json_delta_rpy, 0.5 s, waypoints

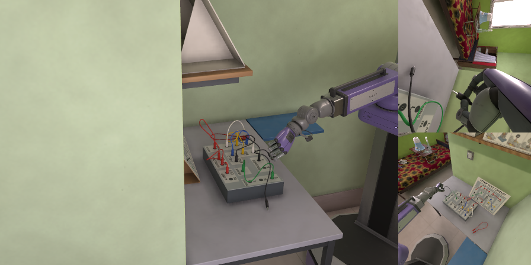R 731 -97 1010, 51 -56 -66, 74 68 0, 0, tips 18 39 104, 20 58 103, 7 32 70, -8 28 64, -17 31 56. Base. Camera 1866 964 1928, -53 -71 -47, -80 60 0

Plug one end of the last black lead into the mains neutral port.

{"arm": {"position": {"x": 1.2, "y": -6.8, "z": -4.0}, "rotation": {"roll": -0.6, "pitch": -0.8, "yaw": 3.0}, "thumb": {"thumb_x": 3.2, "thumb_y": 17.9, "thumb_z": -13.0}, "index": {"index_x": 3.1, "index_y": -14.9, "index_z": -10.1}, "middle": {"middle_x": 0.0, "middle_y": 0.0, "middle_z": -0.1}, "ring": {"ring_x": 0.4, "ring_y": -0.3, "ring_z": -1.2}, "little": {"little_x": 0.8, "little_y": 0.1, "little_z": 0.6}}, "base": {"forward": 0.1, "left": 0.2, "turn_left": 0.0}}
